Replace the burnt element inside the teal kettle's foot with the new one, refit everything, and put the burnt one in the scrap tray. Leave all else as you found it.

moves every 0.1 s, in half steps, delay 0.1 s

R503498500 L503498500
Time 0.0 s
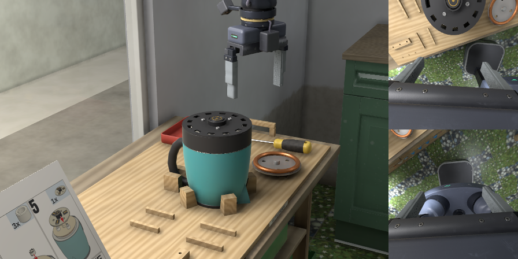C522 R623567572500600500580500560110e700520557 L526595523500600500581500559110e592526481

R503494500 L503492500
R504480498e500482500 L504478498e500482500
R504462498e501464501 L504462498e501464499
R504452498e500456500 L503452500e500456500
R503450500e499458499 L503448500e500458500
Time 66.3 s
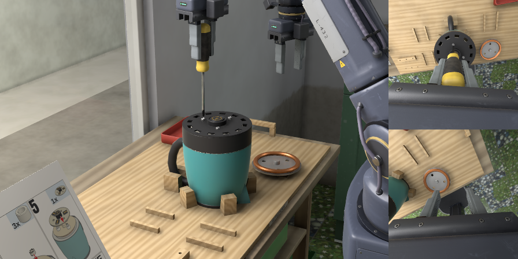C522 R555607598500600500581500559050e608509555 L500583548499600501576500565029e538521478

L500498497500616500500
L500500497500616500500
L500500497500618500500
L501500499500616500500
L501500499500616500500
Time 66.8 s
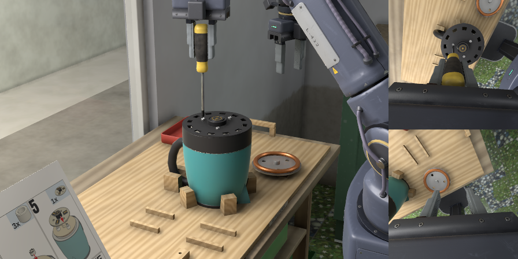C522 R555607598500600500581500559050e608509555 L500584548501600501588500453029e531524475

L500500500501616499500
L500500500501616499500
L501502499501608501500
L503510497501568501500
L503516497500516500500
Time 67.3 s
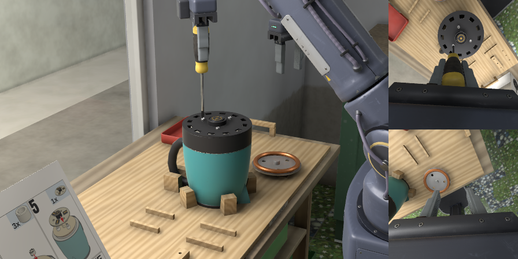C522 R554607598500600500581500559050e608509555 L500584548502600501505501400029e526527474

L501512499500454500500
L500510497500408500500
L500510497500386500500
L500510497499382501500
L503510497499382501500
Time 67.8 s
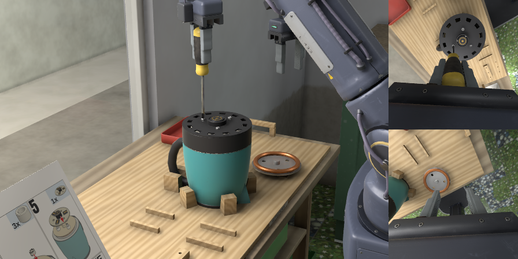C522 R555607598500600500581500559050e607509555 L500585548501600502562501422029e529525475

L501510496499380501500
L501510496499380499500
L501510496499378499500
L503510497497380500500
L503510497497380500500
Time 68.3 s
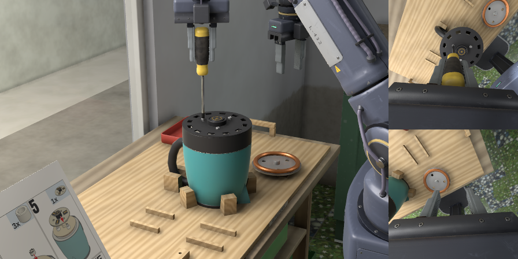C522 R555607598500600500581500559050e607509555 L500585548500600502600500509029e534522476

L503510497499378499500
L503510497499380499500
L503510497499382499500
L503508497499382499500
L503508497499380499500
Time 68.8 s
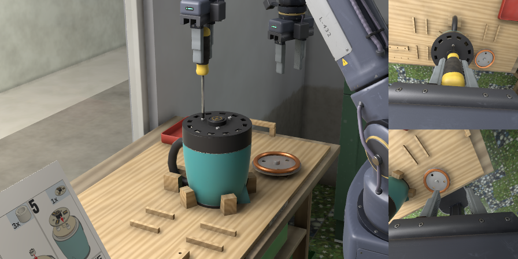C522 R555607598500600500581500559050e607509555 L500585548498600501538500593029e540520480

L504508498499382499500
L504508498499380499500
L501508499499382499500
L501508499501382499500
L501508499501378499500
